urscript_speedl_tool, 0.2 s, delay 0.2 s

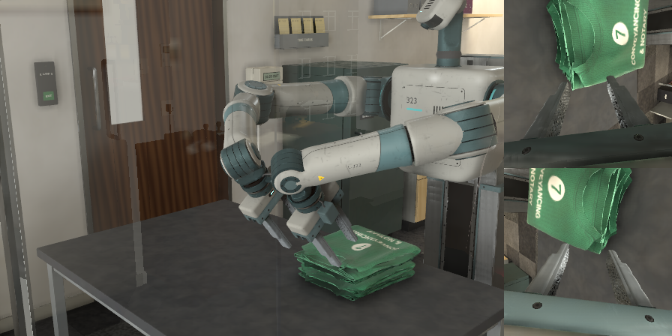R 89 474 1315, 46 78 42, -58 62 -52, 58. L 189 475 1202, 47 78 41, 58 -63 52, 58. Base. Camera 610, 0 23 97, 100 2 0

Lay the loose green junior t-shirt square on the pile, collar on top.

speedl(in_tool([-0.001, -0.058, -0.039, -0.34, -0.01, 0.01]), a=5) # right
rq_move(108) # right
speedl(in_tool([0.001, 0.061, -0.036, 0.36, 0.01, -0.03]), a=5) # left
rq_move(108) # left
set_base([0.000, 0.000, 0.00])
